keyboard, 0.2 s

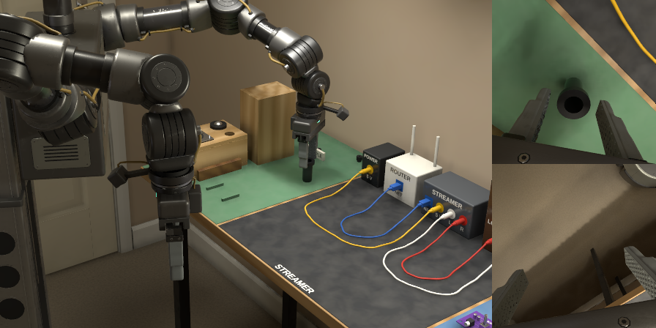R -114 710 1125, 0 100 0, -13 0 99, 110. L 161 916 1898, 0 100 -1, -43 -1 -90, 53. Camera 1782, 0 44 90, 100 0 0

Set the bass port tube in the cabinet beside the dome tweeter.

L> x4
